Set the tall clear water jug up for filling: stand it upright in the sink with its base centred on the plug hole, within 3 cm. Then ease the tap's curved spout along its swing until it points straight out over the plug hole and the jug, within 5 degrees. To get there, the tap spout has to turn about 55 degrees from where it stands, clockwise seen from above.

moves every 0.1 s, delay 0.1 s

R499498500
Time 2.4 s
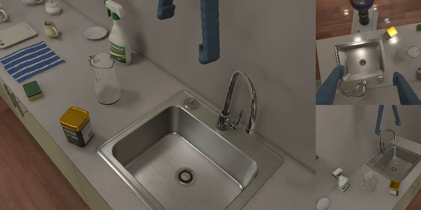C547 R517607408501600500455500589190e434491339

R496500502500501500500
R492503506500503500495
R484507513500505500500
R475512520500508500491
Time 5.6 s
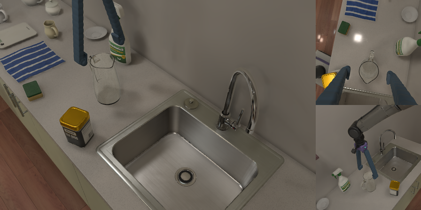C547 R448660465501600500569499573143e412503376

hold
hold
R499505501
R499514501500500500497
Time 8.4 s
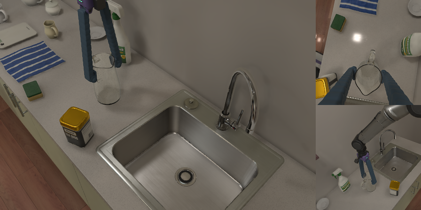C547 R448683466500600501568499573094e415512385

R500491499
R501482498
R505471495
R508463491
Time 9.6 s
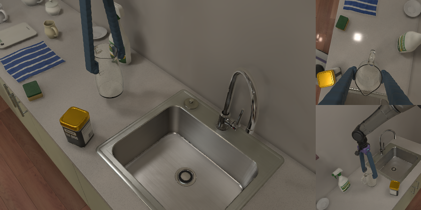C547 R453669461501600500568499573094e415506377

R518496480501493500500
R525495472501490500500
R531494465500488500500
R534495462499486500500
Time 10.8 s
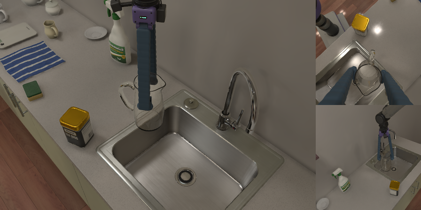C547 R494669419500600501510499599094e434499355

R531499465499482499500
R530502467500482499500
R526505470500482499500
R523509472499482500500
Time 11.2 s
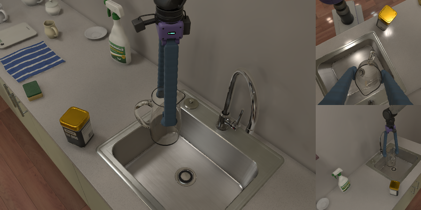C547 R508670405500600502482498598094e442499348

R522515476499482499500
R519520480499482499500
R515525481499481500500
R513530485499481500500
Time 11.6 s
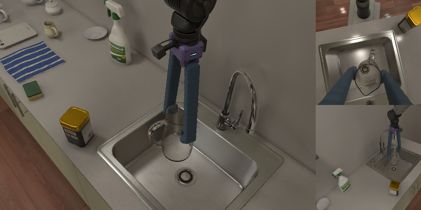C547 R517678396501600501459499591094e450502345

R510538489499482500500
R506544492500483500500
R502547495500485500500
R500547497499487500500
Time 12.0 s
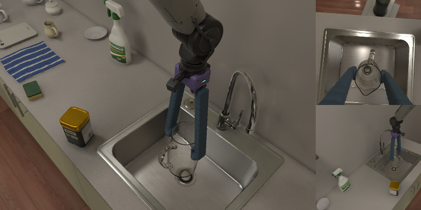C547 R522696391501600501435500576094e460511348

R499540499499492500500
R499533500
R499522499
R498513499
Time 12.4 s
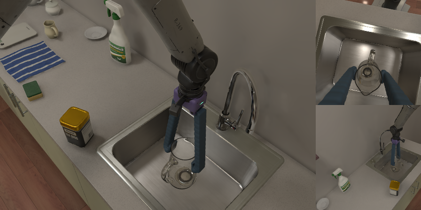C547 R523717390501600501426500567094e469523353

R499507500
R499506500
R499502500
hold
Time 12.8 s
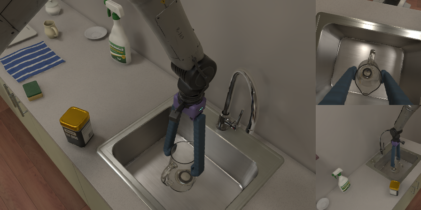C547 R523722390501600501426500567094e471527355

hold
hold
R500497500500499500500
R501495500
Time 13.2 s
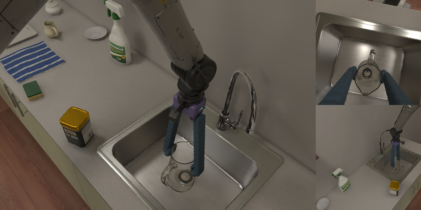C547 R523722390501600500426500567094e471527355

R502497501
R502499501
hold
hold
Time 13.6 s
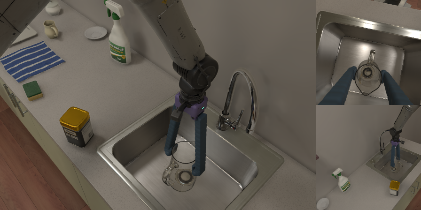C547 R524722391501600501425500567094e472527355

hold
hold
R499502500500500500533
R499502500
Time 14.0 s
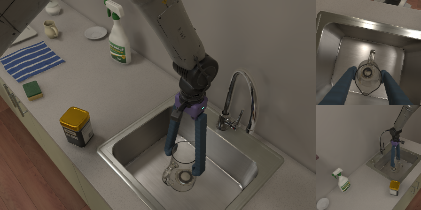C547 R524722391501600501425500567094e472527355

hold
hold
hold
hold
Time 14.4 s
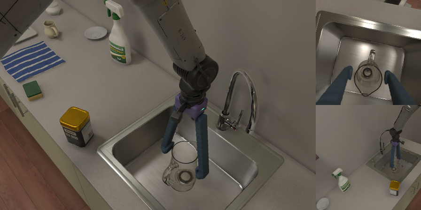C547 R524723391500600500425500566127e472528356

hold
R499491500
R499483500
R499471499
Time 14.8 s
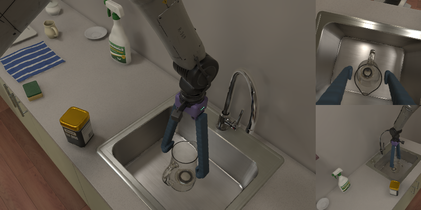C547 R524721391500600501425500567127e472527355

R500461499500500500493
R502452498501498499500
R505448496502496498487
R515451490504493497500
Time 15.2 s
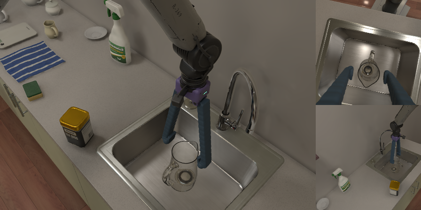C547 R524704390502600502424500565115e465517350

R526457484505491496489
R533462480506490496500
R535464479506490496494
R535464478506491496500
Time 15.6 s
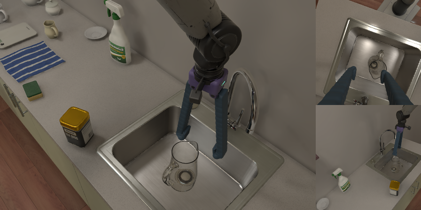C547 R536685383507599511416500554093e460506337

R535464479505493496491
R535464479505493497500
R534464480505492497490
R533467482506491496500
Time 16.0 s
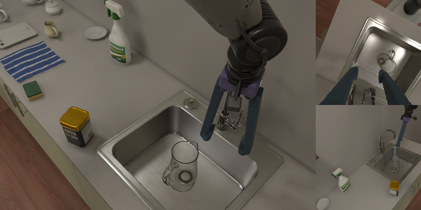C547 R552670374509597520410500543077e461502324

R528471487507491496488
R520479493506491497500
R514487497506492497500
R507493500
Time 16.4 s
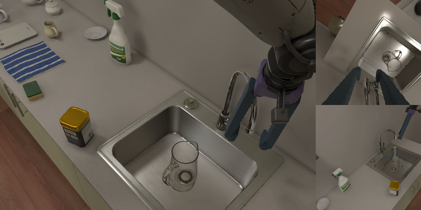C547 R563660370510595531405500530060e464502315

R501496499
R498498500500500499500
hold
hold
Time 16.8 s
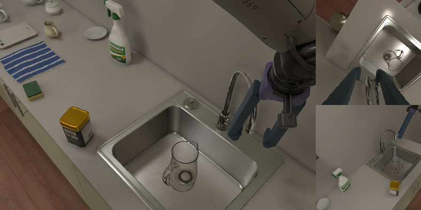C547 R564659370510594533404500528060e464502313

R501500507500500500496
R504502515500500500488
R506506522
R507507526500500500496
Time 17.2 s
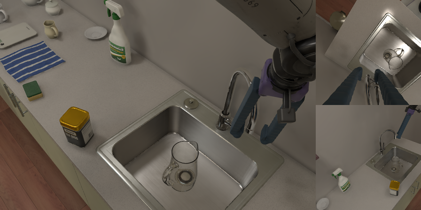C547 R565660373510594533404501528048e465503315

R507506524
R505504518
R501501508
hold
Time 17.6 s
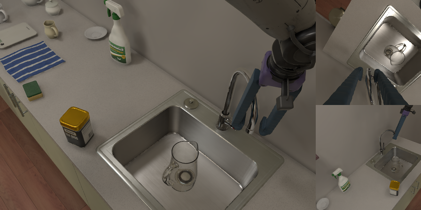C547 R568663383510594532404500528044e469508321

R499497500
R500498500501500500460
R500498500500500500460
R499498499500500500460
